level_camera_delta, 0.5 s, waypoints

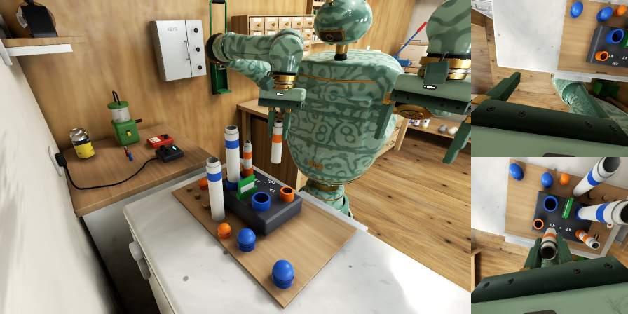R 106 256 577, -8 99 -15, -91 -1 41, 27. L 330 205 398, -8 100 -5, -54 0 84, 110. Camera 516, -2 49 87, 100 4 0

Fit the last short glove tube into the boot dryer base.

R530567464499496499473 L500500500500500500500
